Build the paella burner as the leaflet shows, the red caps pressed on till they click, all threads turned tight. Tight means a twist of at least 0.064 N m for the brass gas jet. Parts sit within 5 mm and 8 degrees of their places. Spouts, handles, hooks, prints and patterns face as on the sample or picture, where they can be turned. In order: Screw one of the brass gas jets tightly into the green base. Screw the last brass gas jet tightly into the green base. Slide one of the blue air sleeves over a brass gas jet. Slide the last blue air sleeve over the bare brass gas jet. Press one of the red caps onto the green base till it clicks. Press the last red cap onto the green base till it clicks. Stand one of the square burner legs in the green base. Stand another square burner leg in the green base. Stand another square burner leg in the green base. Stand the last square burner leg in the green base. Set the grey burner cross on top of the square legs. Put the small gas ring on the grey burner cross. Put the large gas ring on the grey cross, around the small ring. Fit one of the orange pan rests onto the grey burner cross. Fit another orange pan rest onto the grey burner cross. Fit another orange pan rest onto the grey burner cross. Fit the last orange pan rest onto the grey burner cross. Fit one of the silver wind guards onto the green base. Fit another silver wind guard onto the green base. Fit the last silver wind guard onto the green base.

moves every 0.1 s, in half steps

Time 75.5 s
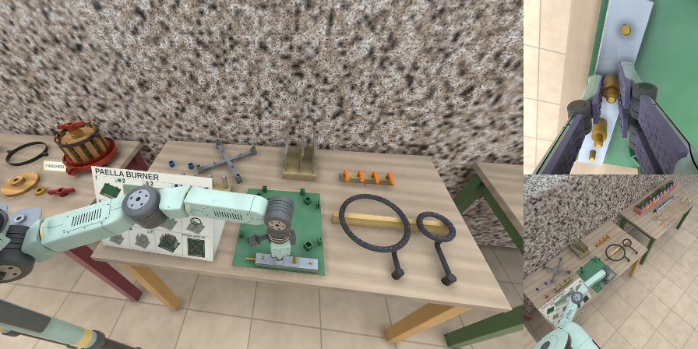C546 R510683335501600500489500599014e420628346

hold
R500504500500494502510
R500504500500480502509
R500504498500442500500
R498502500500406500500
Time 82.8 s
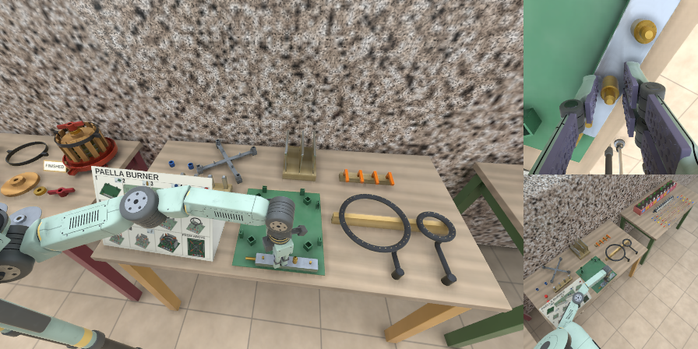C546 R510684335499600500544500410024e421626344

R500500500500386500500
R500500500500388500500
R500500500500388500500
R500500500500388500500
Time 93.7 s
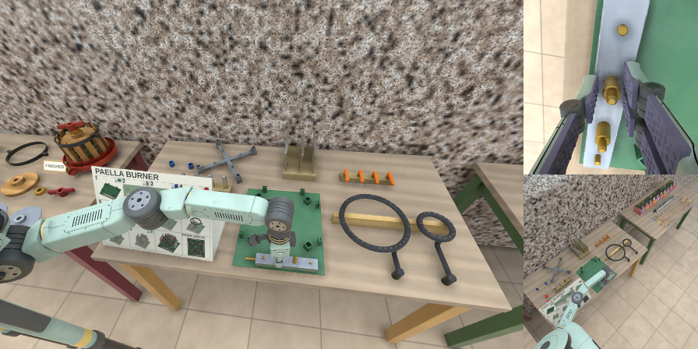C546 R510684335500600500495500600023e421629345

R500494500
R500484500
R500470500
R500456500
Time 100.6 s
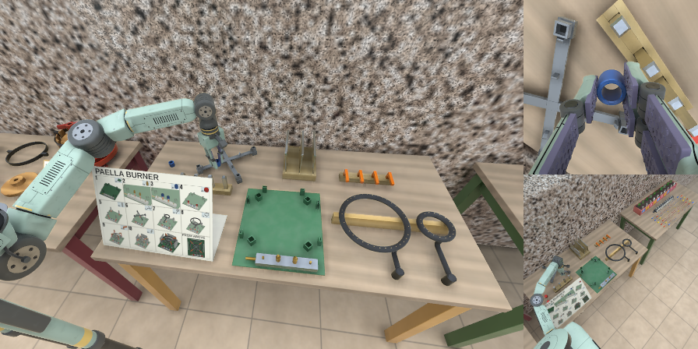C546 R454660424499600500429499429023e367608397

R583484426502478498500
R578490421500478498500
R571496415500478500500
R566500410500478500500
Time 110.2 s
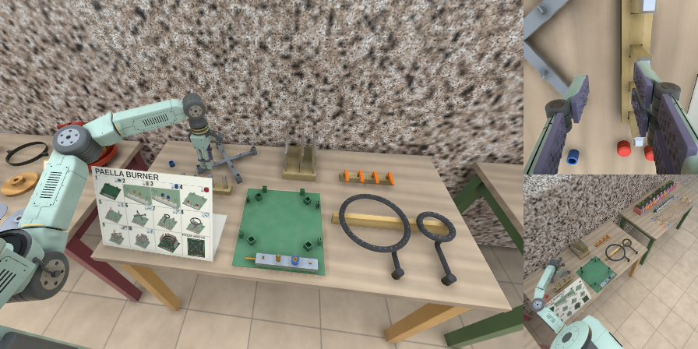C546 R440662429500600500484500401042e361607389

R409536553
R410536551
R408536549
R410536549
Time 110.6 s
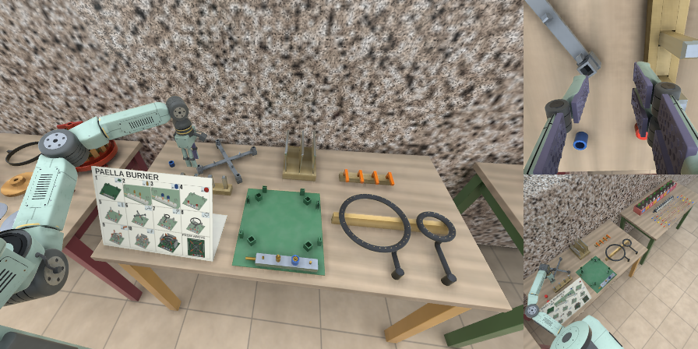C546 R420669440500600500484500401042e348611389

R408538551
R412536549
R408536551
R412534549
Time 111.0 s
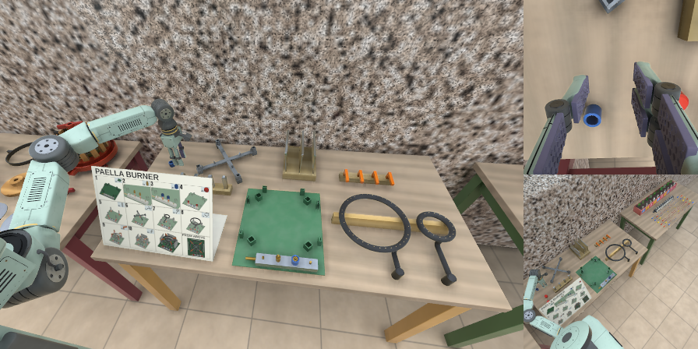C546 R404676449500600499484499401042e337616389

R418534546
R433528538
R455518525
R476508514
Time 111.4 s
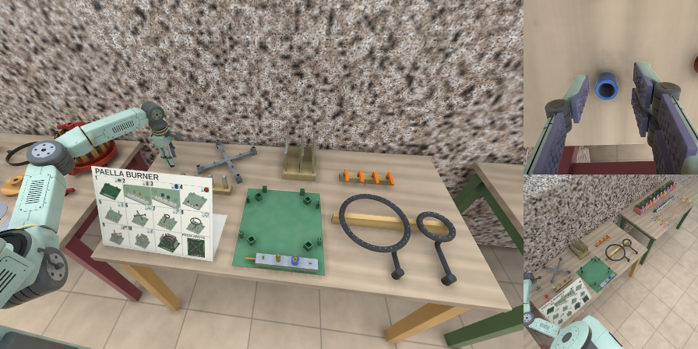C546 R389682458500600499484499401042e332620388

R491504505
R498502502
hold
hold
R492506503
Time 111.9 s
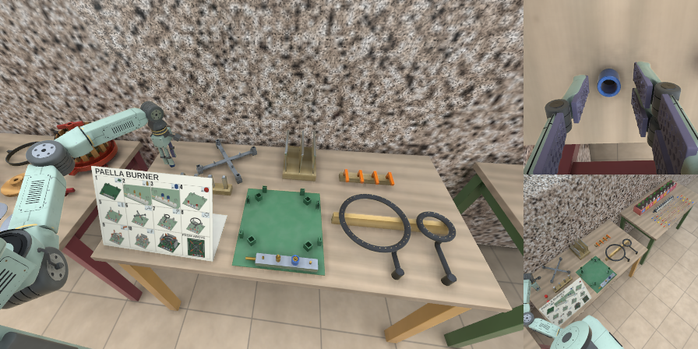C546 R388683458500600500484500401042e331620388

R485514506
R485528506
R490538503500500500460
R498534500500500500460
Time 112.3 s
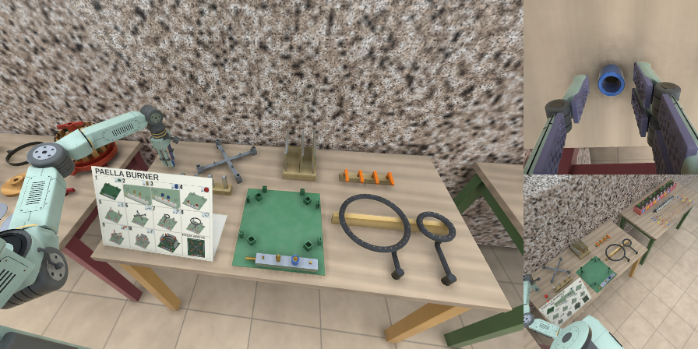C546 R385688459500600499484499401041e330623388

R500522500502500500460
hold
R500502500500500500500
hold
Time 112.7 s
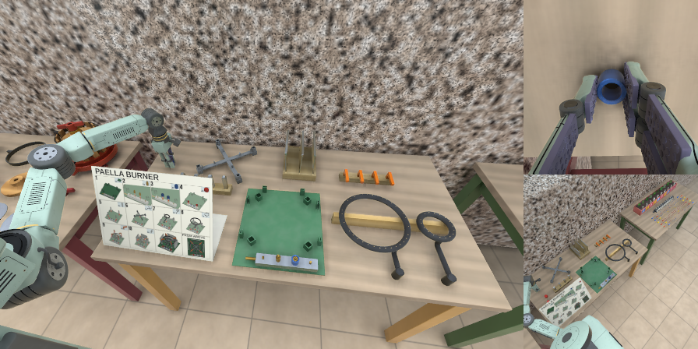C546 R385691459500600500484500401024e330624388

hold
hold
hold
R500488500
R504472497
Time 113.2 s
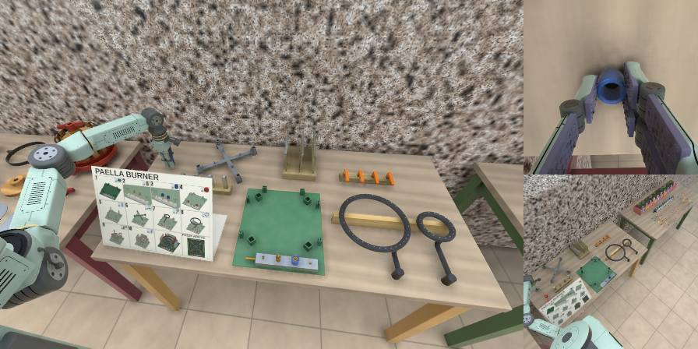C546 R386689459500600500484500401023e330624388

R518458487e508470497
R539454476
R563452463
R580456452
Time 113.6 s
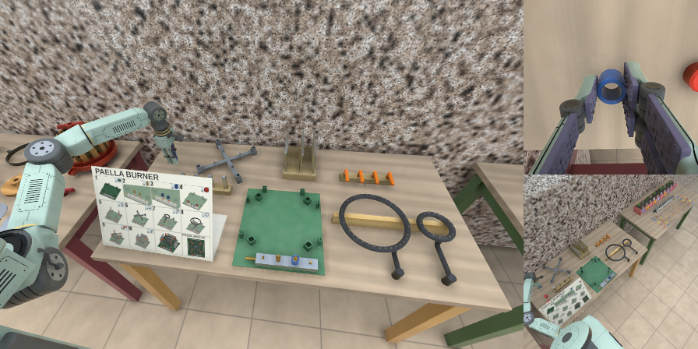C546 R393681455500600500484500401023e332618388

R591456445
R591456445
R591456447
R589458447
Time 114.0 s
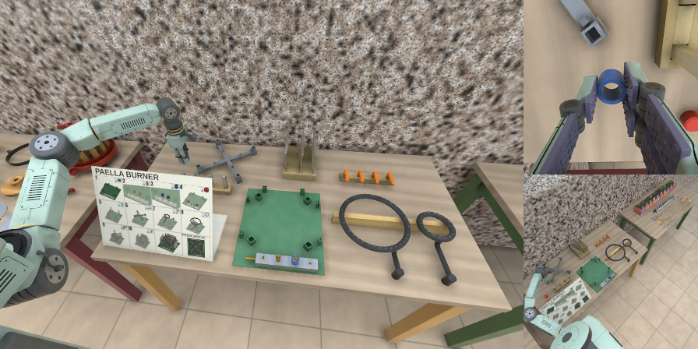C546 R415670442500600500484500401023e341612388

R589458447
R591458445
R591458445
R589458445
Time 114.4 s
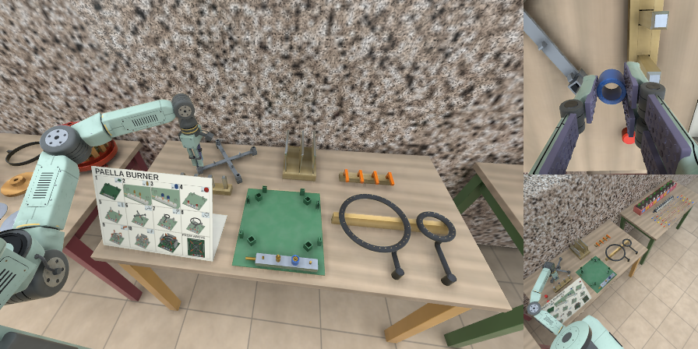C546 R434661430499600500484500401023e352607388

R591462443
R588470439
R587478431
R585484427e560506498
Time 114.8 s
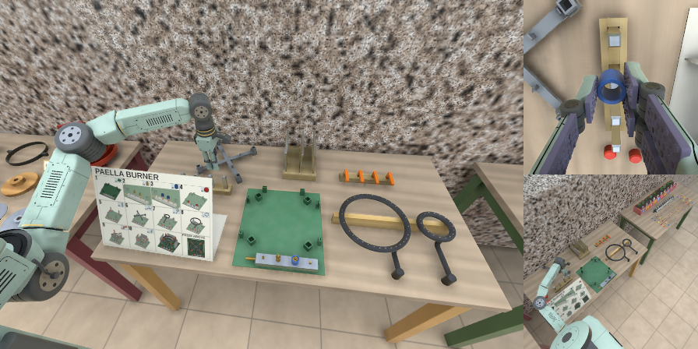C546 R453655416499600500484500401023e366604387

R582492426e560512498
R582500422e562508493
R575504419
R575508413
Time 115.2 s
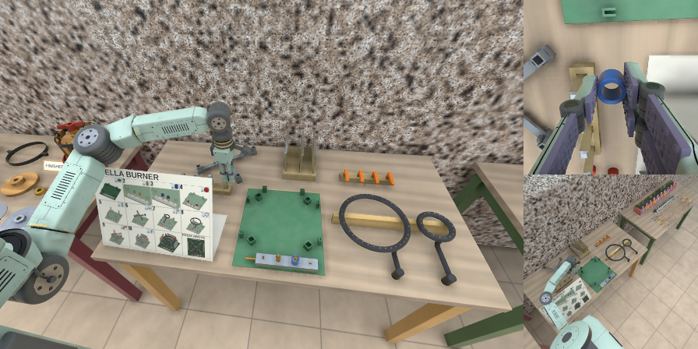C546 R468655401499600500484500401023e380605385

R567512414
R566516410
R562520406
R560524407
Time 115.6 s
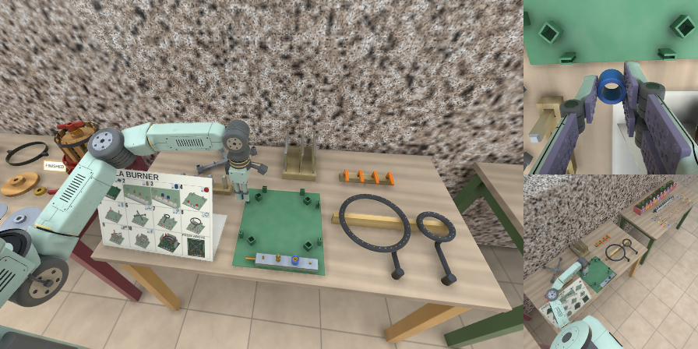C546 R483659380499600500484500401023e392606382

R558524407
R557526405
R557526405
R557524405
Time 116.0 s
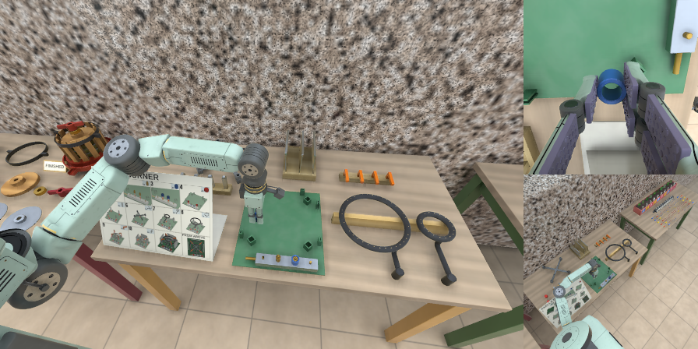C546 R495665360499600500484500401023e405608376

R557522405
R556524409
R554524410
R548520423
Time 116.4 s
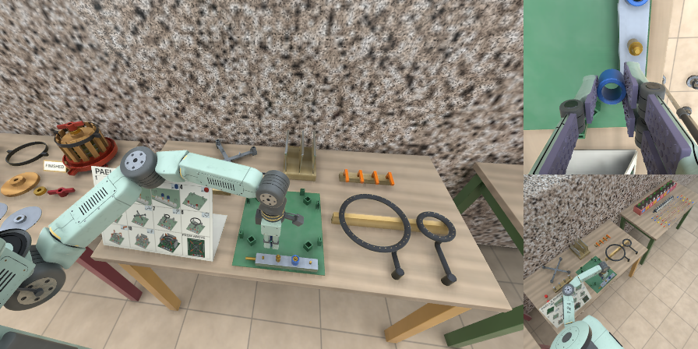C546 R507670341499600500484500401023e419611366

R533520447
R516520473
R505514491
hold
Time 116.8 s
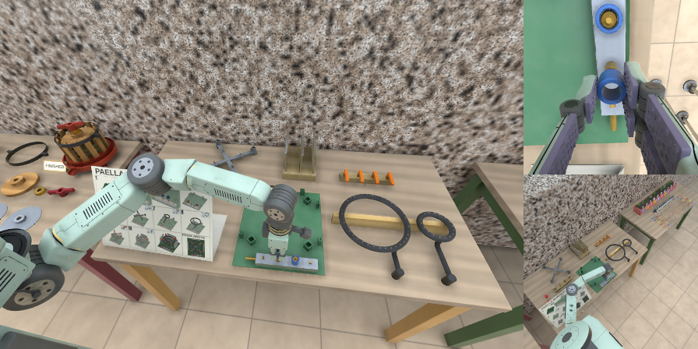C546 R510673335500600500484500401023e424613362

hold
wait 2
R502508500
R502516500
R500522500
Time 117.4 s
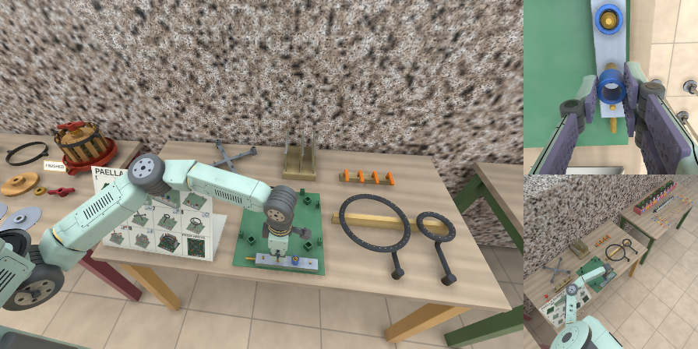C546 R510675335500600500484500401023e424614362

R500524500500500498500
R500530502
R500532502
R500530500
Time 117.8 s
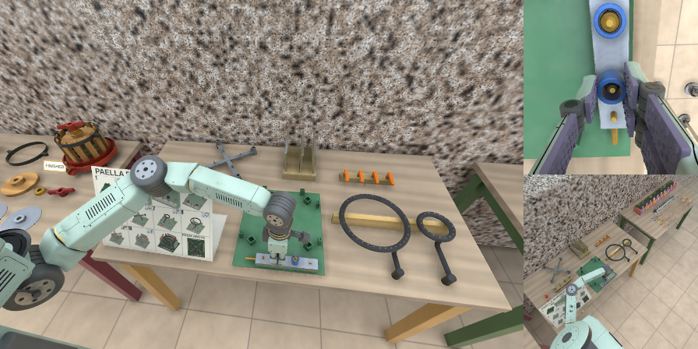C546 R510681335500600500484500401023e424617363

R500522498
R500512500
R500504500
hold
hold
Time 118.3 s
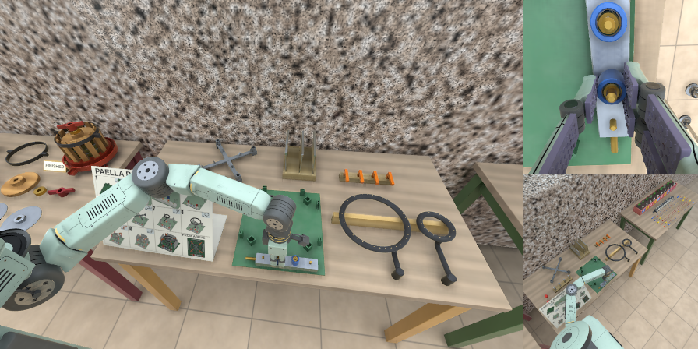C546 R510683335500600500484500401023e424618363

R500502500500500500510
hold
hold
hold
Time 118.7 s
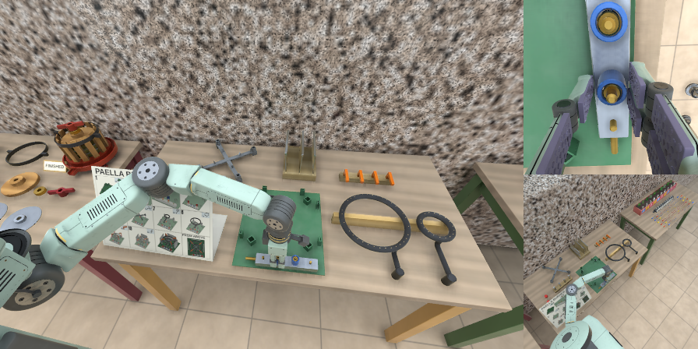C546 R510684335500600500484500401034e424618363

R500494500
R500482500
R500468500
R500456500
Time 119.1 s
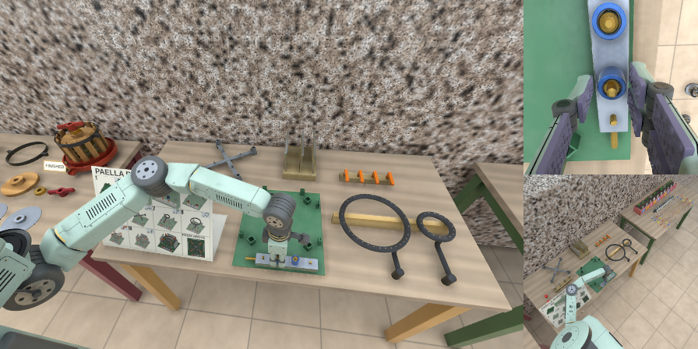C546 R510680335501600500484500401034e424616363

R495454511500502500500
R486458528500504500500
R471468555500506502514
R457480579500508500500
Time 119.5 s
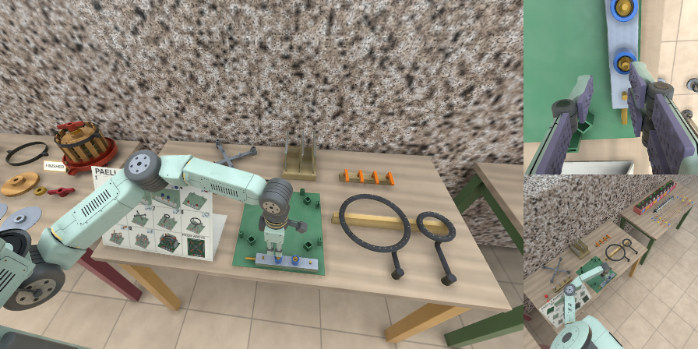C546 R508672339501600500482500402034e420612366

R449486594500510500500
R446488601500510500500
R445486601500510502500
R447486600500510502500
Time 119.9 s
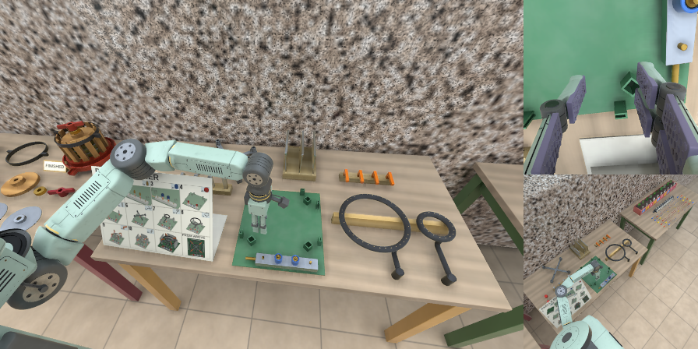C546 R498669359501600500475500403048e406611376

R447486600500510502500
R446488601500508500500
R444486601500508500500
R443488599500510500500
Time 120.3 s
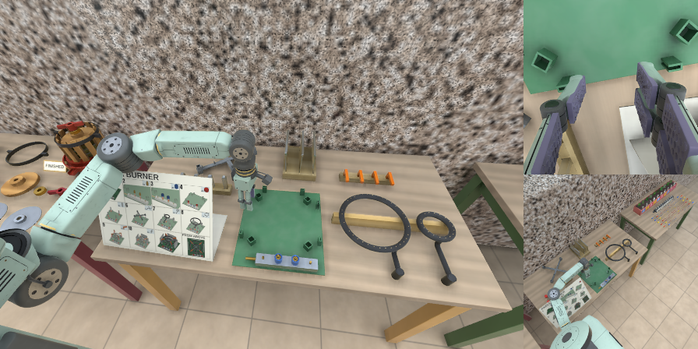C546 R484666383501600500468500405048e394610383

R440488593500510502500
R430490591502510502500
R422490580502510500500
R411492573500510500500
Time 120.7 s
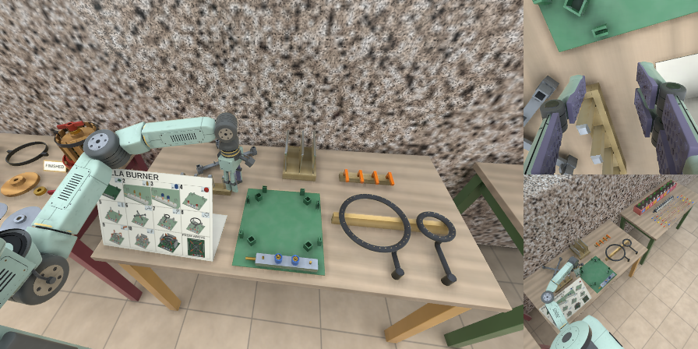C546 R470663402500600500461500408048e381610387

R404494562500512502500
R396496553500512502500
R395496541500510500500
R392498533500510500500
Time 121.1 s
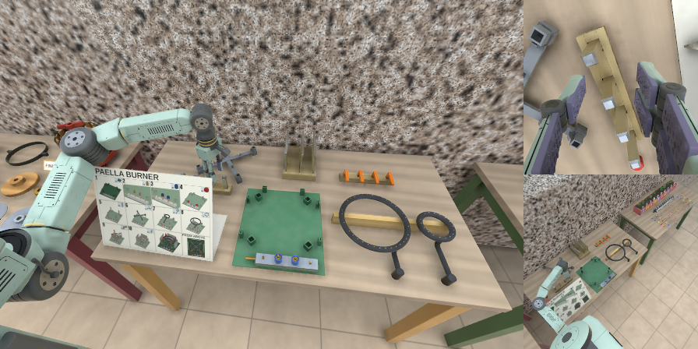C546 R449662414500600500453500412048e362610390

R389500528500510502500
R390500524500508502500
R390500524498508500500
R388500524498510500500e410498478
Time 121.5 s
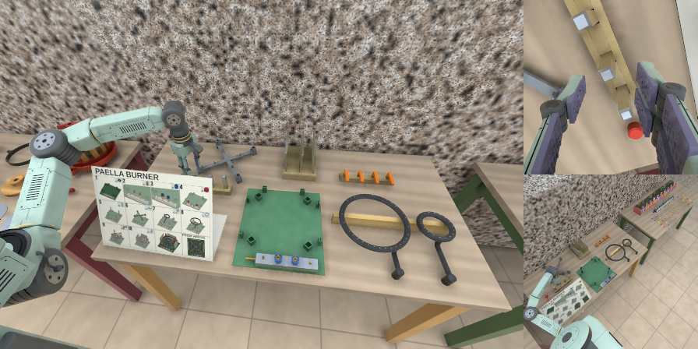C546 R425662419501600500447501415048e340610388

R389502526500510502500
R390502524500510502500
R392516523498510502500
R400540522498510500500
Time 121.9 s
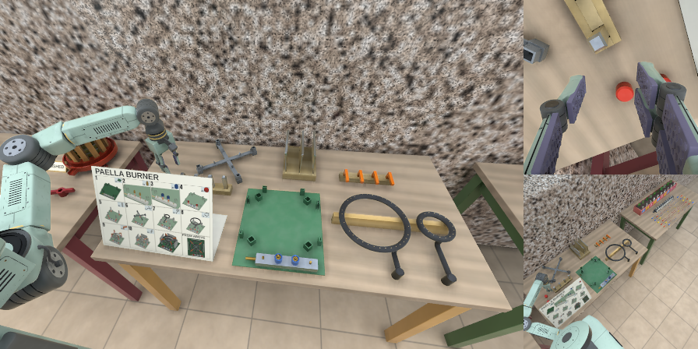C546 R402663424500600500441500419048e322611382

R420566519500508500500
R451582511500506502500
R475580506500504502500
R490560501
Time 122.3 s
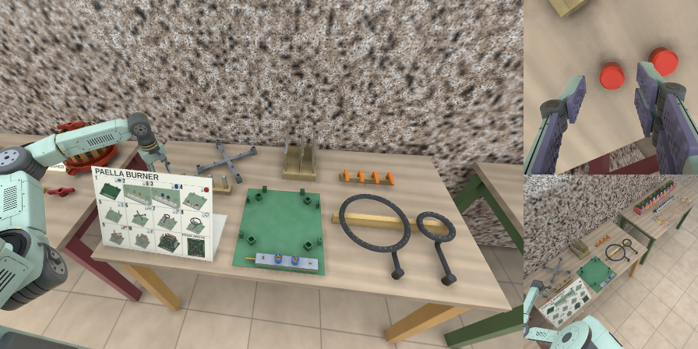C546 R389679427500600500437500422048e313620379

R498532500
hold
hold
hold
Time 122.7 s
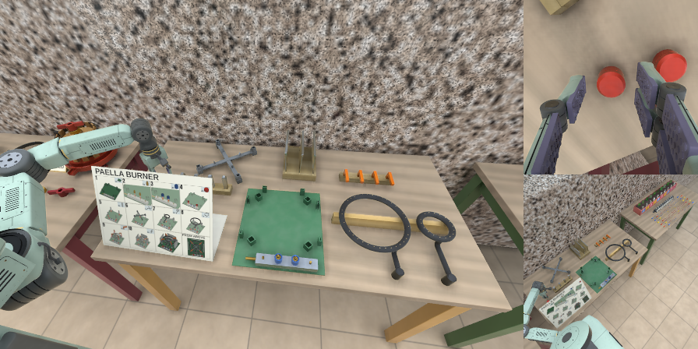C546 R389683427500600500437500422048e312622379

Re502486498
Re507464495
R500500500e511444490
Re514438488
